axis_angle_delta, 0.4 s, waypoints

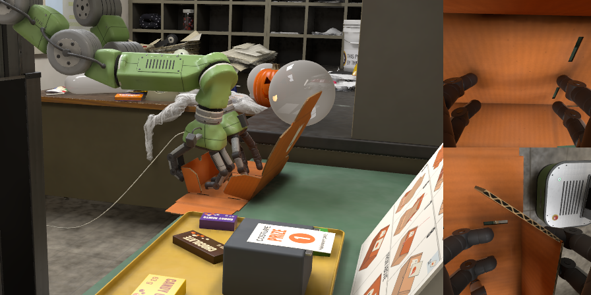R 504 -77 19, -16 5 -98, -99 1 17, 48, tips 18 -32 131, 18 32 130, -18 32 130, -18 -32 131. L 581 44 25, 41 -1 -91, 3 100 0, 94, tips 19 54 147, 18 -55 147, -18 -54 146, -18 54 147. Base. Camera 935 -1198 369, -31 93 -22, 95 32 3

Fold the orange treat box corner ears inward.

right position: 1.2 -0.1 -2.0; rotation: -0.62 0.78 0.02 3.2; gripper: 4.8; thumb: 0.0 -0.1 0.1; index: 0.0 0.0 0.0; middle: 0.0 -0.1 0.0; ring: 0.0 0.0 0.0
left position: -0.1 0.2 -0.7; rotation: 0.96 -0.07 0.26 1.4; gripper: 9.3; thumb: 0.0 -0.1 0.0; index: 0.0 0.2 0.1; middle: 0.0 0.0 0.0; ring: 0.0 -0.1 0.0
base: 0.0 0.0 0.0
